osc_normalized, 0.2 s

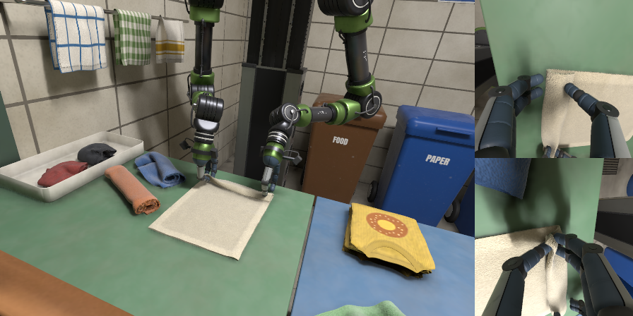R 302 -77 827, -35 0 -94, -94 0 35, 0, tips 0 -10 146, 12 8 147, -12 7 147. L 288 124 831, 13 0 -99, 99 0 13, 32, tips 0 25 145, 12 -24 147, -12 -24 146. Base. Camera 1011 264 1273, -86 -29 -43, -36 93 8

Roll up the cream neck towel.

[0.000, 0.000, 0.000, 0.000, 0.000, 0.000, 1.00, 0.000, 0.000, 0.000, 0.000, 0.000, 0.000, 0.000, 0.000, 0.000, 0.004, 0.002, -0.029, 0.002, 0.026, -0.003, 0.50, 0.000, 0.000, 0.000, 0.000, 0.000, 0.000, 0.000, 0.000, 0.000, 0.000, 0.000, 0.000]
